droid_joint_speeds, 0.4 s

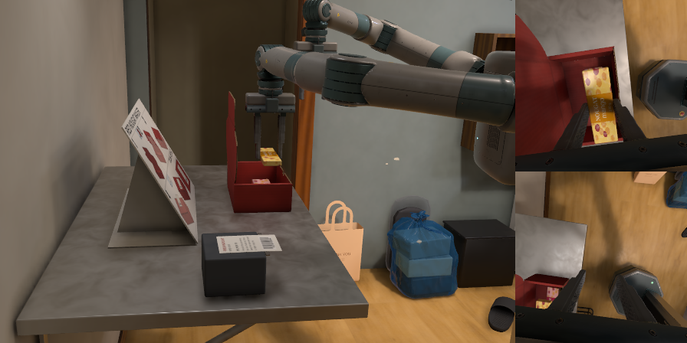R joints 118 57 -98 103 -72 101 -55, 554 -362 259, 0 0 -100, -98 -21 0, 62. L joints 95 -1 -89 63 94 -93 -14, 676 -94 129, 0 0 -100, -98 -20 0, 48. Torso joints 631. Base. Camera 610 1288 468, 7 -96 -27, -100 -7 2

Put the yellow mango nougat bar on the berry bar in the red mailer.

[0.00, 0.00, 0.00, 0.00, 0.00, 0.00, 0.00, 0.51, -0.12, -0.01, -0.05, -0.07, -0.09, 0.09, -0.07, 0.63, 0.000, 0.000, 0.000, 0.000]
